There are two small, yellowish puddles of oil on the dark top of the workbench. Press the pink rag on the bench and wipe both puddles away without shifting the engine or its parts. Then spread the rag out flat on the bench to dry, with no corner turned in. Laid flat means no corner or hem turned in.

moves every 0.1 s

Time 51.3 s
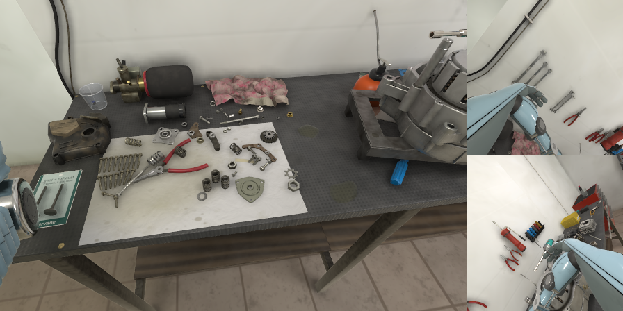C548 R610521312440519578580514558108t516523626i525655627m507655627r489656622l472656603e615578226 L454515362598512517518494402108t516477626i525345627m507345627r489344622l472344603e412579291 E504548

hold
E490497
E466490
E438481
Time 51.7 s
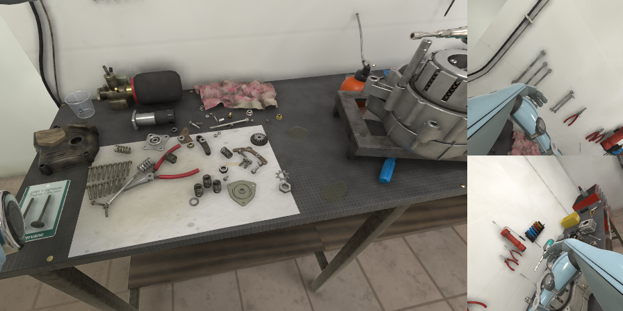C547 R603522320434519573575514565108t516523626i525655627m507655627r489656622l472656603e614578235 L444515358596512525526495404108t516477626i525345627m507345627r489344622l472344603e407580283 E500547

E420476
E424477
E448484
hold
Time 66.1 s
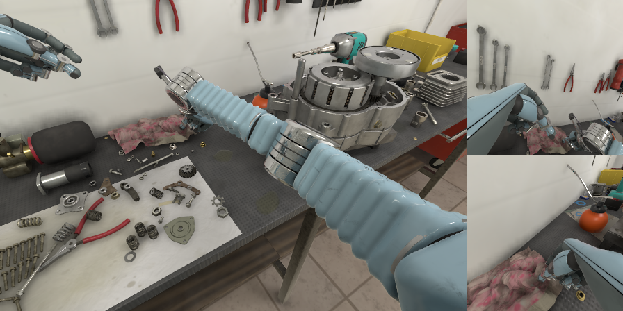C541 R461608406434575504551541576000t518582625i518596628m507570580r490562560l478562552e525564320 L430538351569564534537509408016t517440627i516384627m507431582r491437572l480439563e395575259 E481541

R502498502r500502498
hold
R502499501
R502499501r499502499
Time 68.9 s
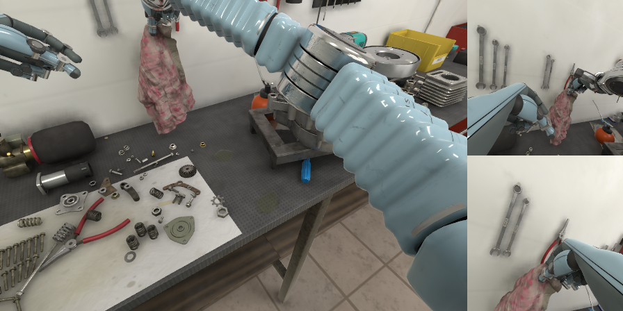C541 R451539409469592523498475597000t517583625i518595628m506570580r490565558l478562551e528532325 L430538351569564534537509408016t517440627i516384627m507431582r491437572l480439563e395575259 E481541

R499485499503496497500
R500492499502498499500
hold
hold
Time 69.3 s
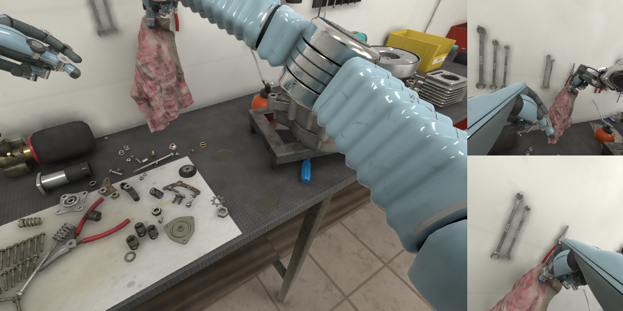C541 R451535409471592525494472596000t517583625i518595628m506570580r490565558l478562551e528531325 L430538350569564534537509408016t517440627i516384627m507431582r491437572l480439563e395575259 E481541

hold
hold
hold
hold
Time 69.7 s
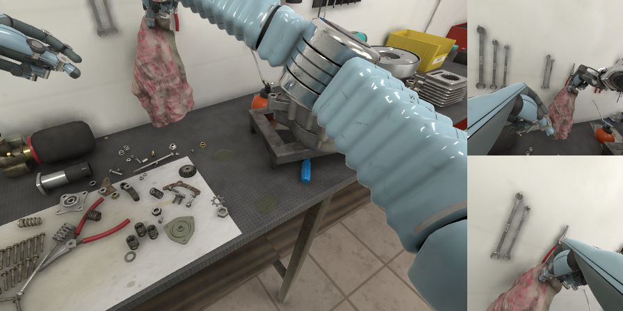C541 R451535409471592525494472596000t517583625i518595628m506570580r490565558l478562551e528531325 L430538350569564534537509408016t517440627i516384627m507431582r491437572l480439563e395575259 E481541

hold
hold
hold
hold
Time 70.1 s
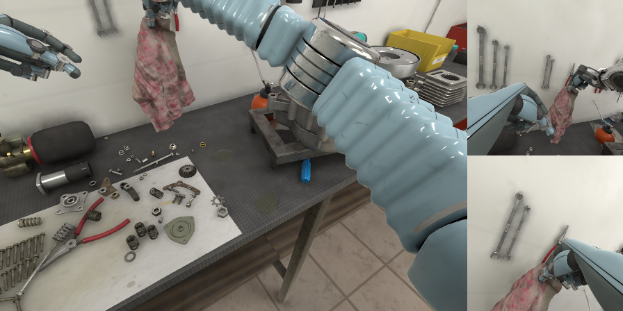C541 R451535409471592525494472596000t517583625i518595628m506570580r490565558l478562551e528531325 L430538350569564534537509408016t517440627i516384627m507431582r491437572l480439563e395575259 E481541

hold
hold
hold
hold
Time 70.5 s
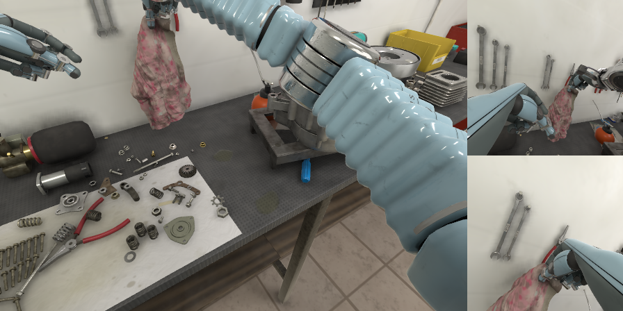C541 R451535409471592525494472596000t517583625i518595628m506570580r490565558l478562551e528531325 L430538350569564534537509408016t517440627i516384627m507431582r491437572l480439563e395575259 E481541

hold
hold
hold
hold
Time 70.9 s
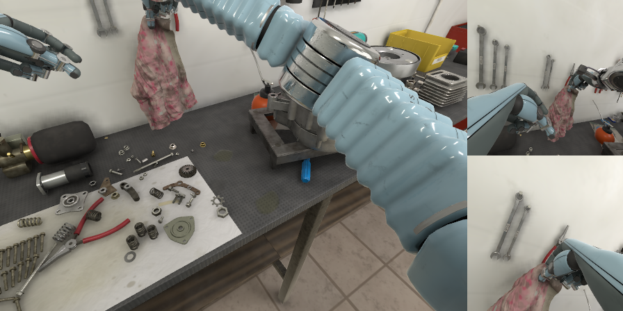C541 R451535409471592525494472596000t517583625i518595628m506570580r490565558l478562551e528531325 L430538350569564534537509408016t517440627i516384627m507431582r491437572l480439563e395575259 E481541

hold
hold
hold
hold
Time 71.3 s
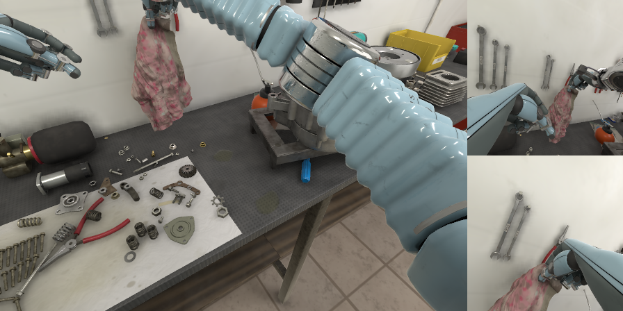C541 R451535409471592525494472596000t517583625i518595628m506570580r490565558l478562551e528531325 L430538350569564534537509408016t517440627i516384627m507431582r491437572l480439563e395575259 E481541

hold
hold
hold
hold
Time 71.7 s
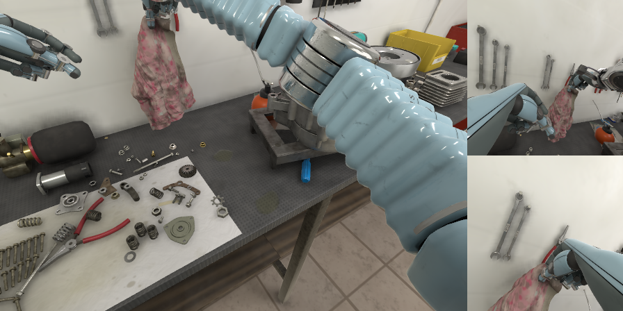C541 R451535409471592525494472596000t517583625i518595628m506570580r490565558l478562551e528531325 L430538350569564534537509408016t517440627i516384627m507431582r491437572l480439563e395575259 E481541

hold
hold
hold
hold
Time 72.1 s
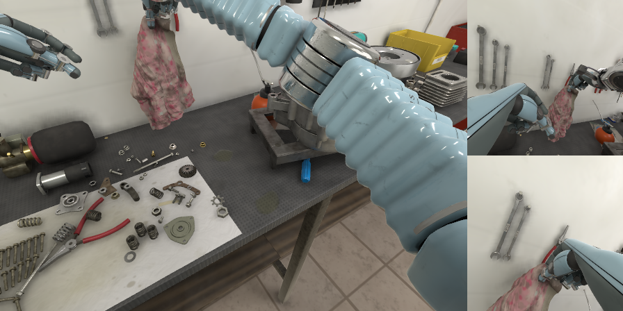C541 R451535409471592525494472596000t517583625i518595628m506570580r490565558l478562551e528531325 L430538350569564534537509408016t517440627i516384627m507431582r491437572l480439563e395575259 E481541

hold
hold
hold
hold
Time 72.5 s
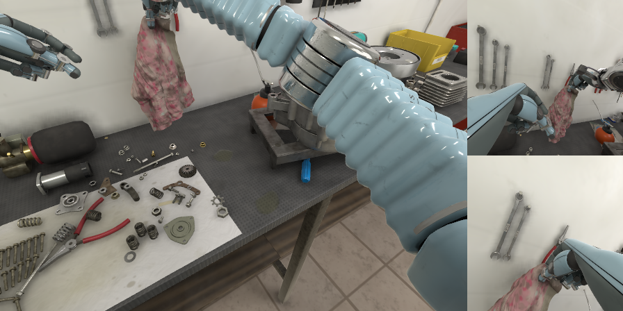C541 R451535409471592525494472596000t517583625i518595628m506570580r490565558l478562551e528531325 L430538350569564534537509408016t517440627i516384627m507431582r491437572l480439563e395575259 E481541

hold
hold
hold
hold
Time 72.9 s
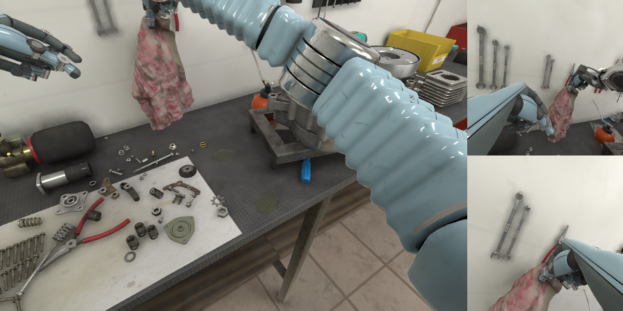C541 R451535409471592525494472596000t517583625i518595628m506570580r490565558l478562551e528531325 L430538350569564534537509408016t517440627i516384627m507431582r491437572l480439563e395575259 E481541

hold
hold
hold
hold
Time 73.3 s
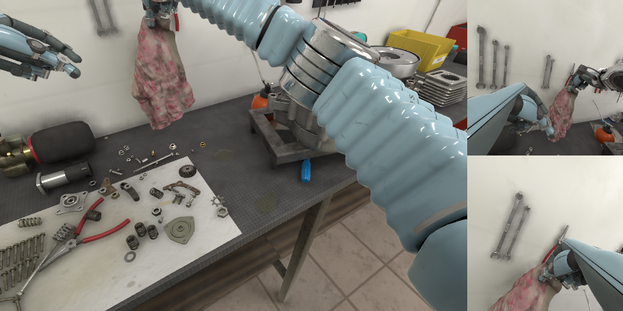C541 R451535409471592525494472596000t517583625i518595628m506570580r490565558l478562551e528531325 L430538350569564534537509408016t517440627i516384627m507431582r491437572l480439563e395575259 E481541

R502499499501498499500 L502500500
R504499499502495498500 L503501502
R508498498502492497500 L505502504500500499500
R511498497503489496500 L506503506
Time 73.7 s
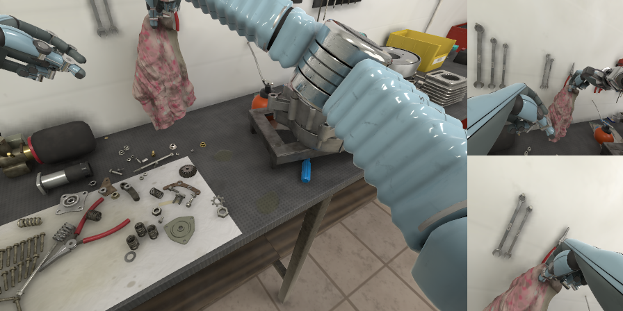C541 R453534409472593525484470594000t517583625i518595628m506570580r490565558l478562551e532532326 L432539352570564534537508408016t517440627i516384627m507431582r491437572l480439563e396575260 E481541

R512498497504487495500 L507504506
R513497497505485494500 L508504507499500499500
R514497496505485494500 L508504508
R514497496504485494500e525497499 L508504508500500499500
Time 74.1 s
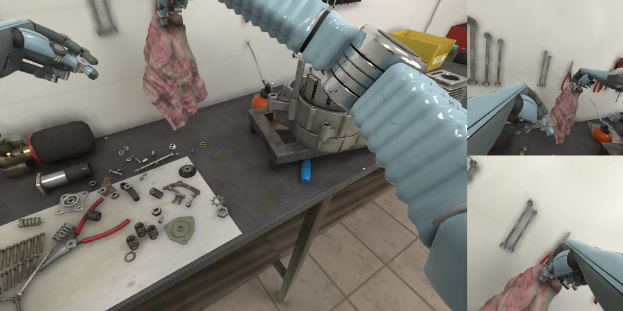C541 R459534407475593526461466585000t517583625i518595628m506570580r490565558l478562551e544533326 L435541355570563533537507407016t517440627i516384627m507431582r491437572l480439563e398576262 E481541

R514498496504485494500 L508504507500500499500
R513497496505484494500 L508504507
R513497496505484494500 L508504508500500499500
R514497496505485494500 L508505508499500499500
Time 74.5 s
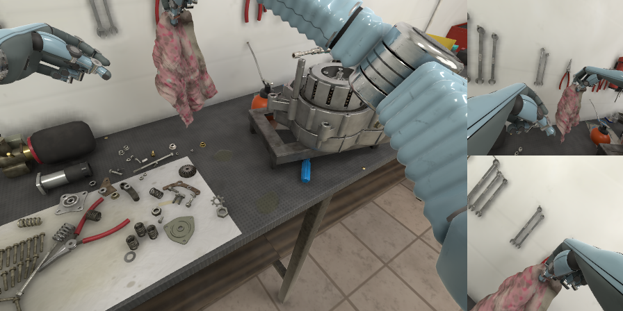C541 R464533406478594527441465573000t517583625i518595628m506570580r490565558l478562551e553532325 L438543359571562533537506407016t517440627i516384627m507431582r491437572l480439563e401577265 E481541

R514498495505485494500 L508506508499500499500
R513498494506485495500 L509506510500500499500
R512498494506485496500 L510507512500500498500
R513499494507485497500 L512508513
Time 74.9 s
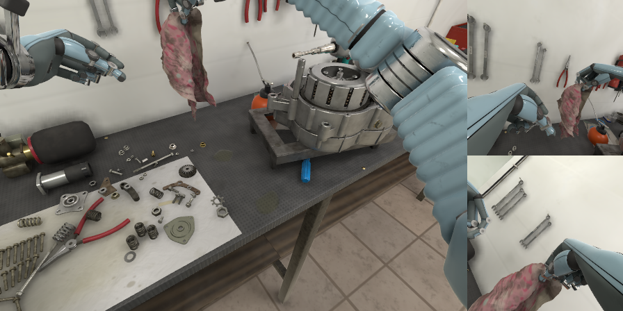C541 R470532403478592532422464551000t517583625i518595628m506570580r490565558l478562551e559533324 L443546364573561532537504407016t517440627i516384627m507431582r491437572l480439563e404578267 E481541

R512499493507484497500 L512509514499500499500
R512500492507484497500 L512509514499500498500
R512500491507485497500 L511509514
R512500492507485497500 L511510514500499499500
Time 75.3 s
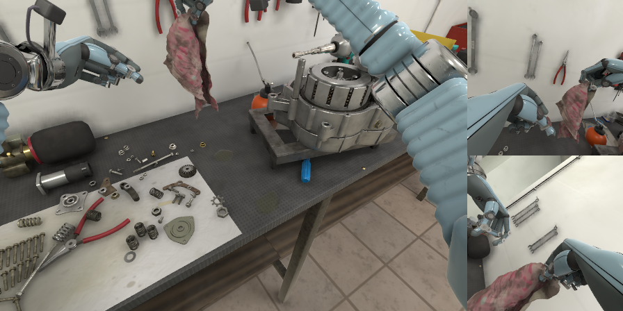C541 R476531400474589536411463527000t517583625i518595628m506570580r490565558l478562551e562537323 L448550370574560531537502407016t517440627i516384627m507431582r491437572l480439563e409579270 E481541

R512499492508484497500 L512510514500499498500
R511500493507485497500 L512509514500500498500
R510500493506486498500 L511508513499500499500
R509499493506487498500 L509507511499500499500
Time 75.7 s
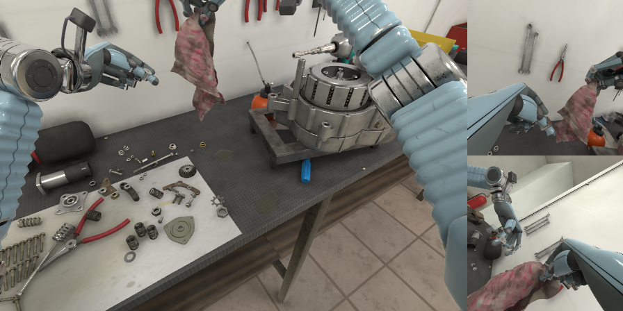C541 R480531397468586539407464502000t517583625i518595628m506570580r490565558l478562551e561538324 L454554377575558530537500407016t517440627i516384627m507431582r491437572l480439563e414579274 E481541

R507500495505491498500 L506505508
R504500497503495499500 L504503505500500499500
R502500498501497499500 L502501502
hold
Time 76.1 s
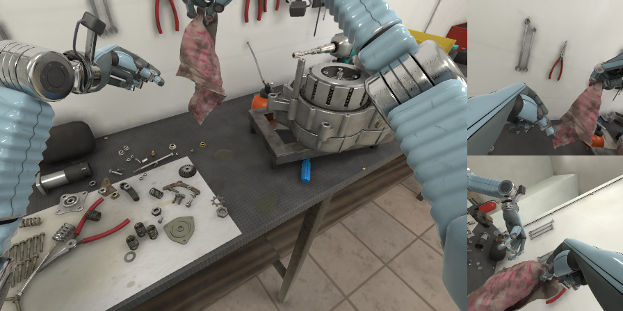C541 R482531396466585540406466493000t517583625i518595628m506570580r490565558l478562551e559538324 L455556379576557530537500407016t517440627i516384627m507431582r491437572l480439563e416579275 E481541

hold
hold
hold
hold
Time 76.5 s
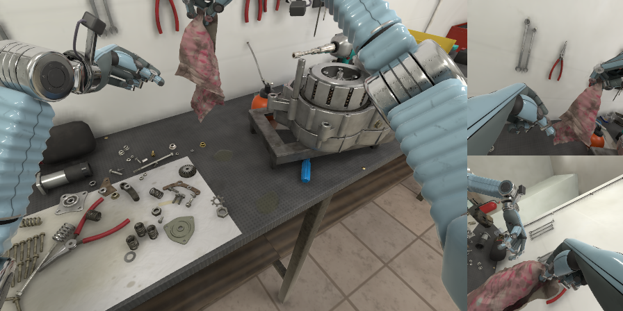C541 R482531396466585540406466493000t517583625i518595628m506570580r490565558l478562551e559537324 L455556379576557530537500407016t517440627i516384627m507431582r491437572l480439563e416580275 E481541

hold
R500499499
hold
hold
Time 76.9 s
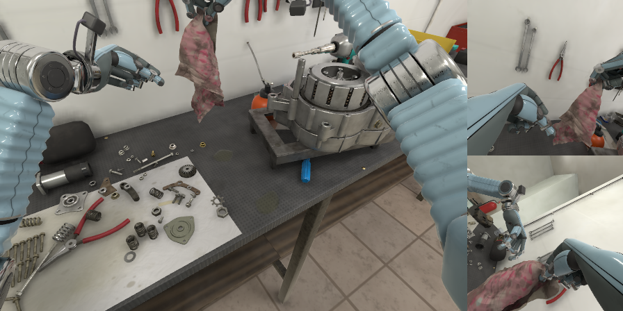C541 R482531396466585540406466493000t517583625i518595628m506570580r490565558l478562551e559537324 L455556379576557530537500407016t517440627i516384627m507431582r491437572l480439563e416580275 E481541

hold
hold
hold
hold
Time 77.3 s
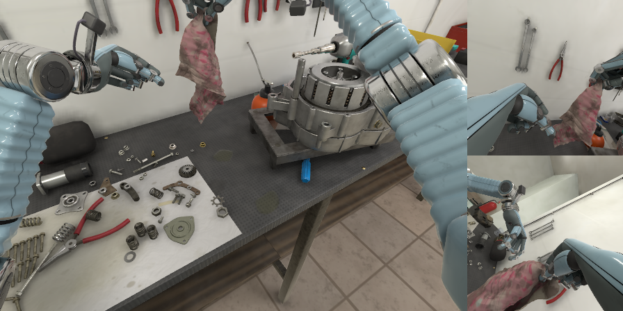C541 R482531396466585540406466493000t517583625i518595628m506570580r490565558l478562551e559537324 L455556379576557530537500407016t517440627i516384627m507431582r491437572l480439563e416580275 E481541

hold
hold
hold
hold
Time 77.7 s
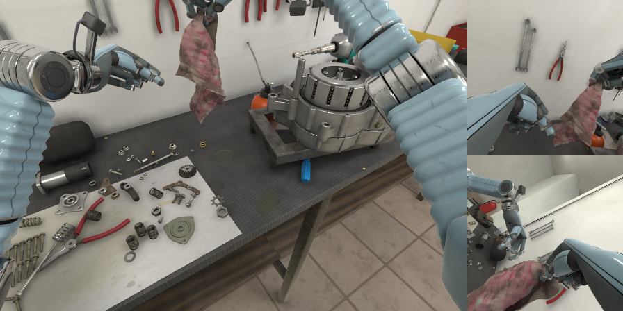C541 R482531396466585540406466493000t517583625i518595628m506570580r490565558l478562551e559537324 L455556379576557530537500407016t517440627i516384627m507431582r491437572l480439563e416580275 E481541

hold
hold
hold
hold
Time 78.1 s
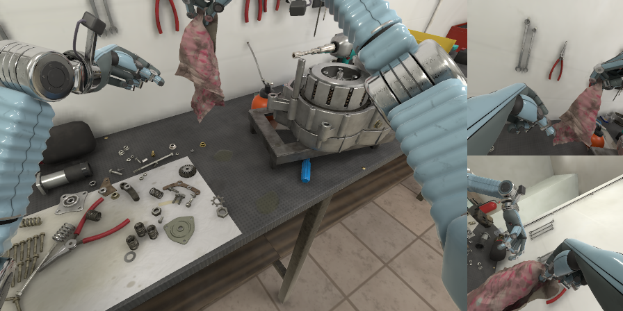C541 R482531396466585540406466493000t517583625i518595628m506570580r490565558l478562551e559537324 L455556379576557530537500407016t517440627i516384627m507431582r491437572l480439563e416580275 E481541

hold
hold
hold
hold
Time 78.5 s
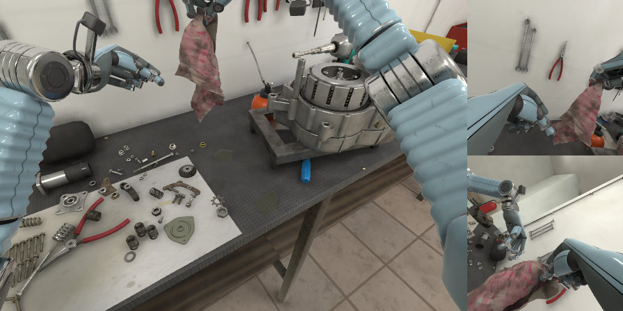C541 R482531396466585540406466493000t517583625i518595628m506570580r490565558l478562551e559537324 L455556379576557530537500407016t517440627i516384627m507431582r491437572l480439563e416580275 E481541

hold
hold
hold
hold
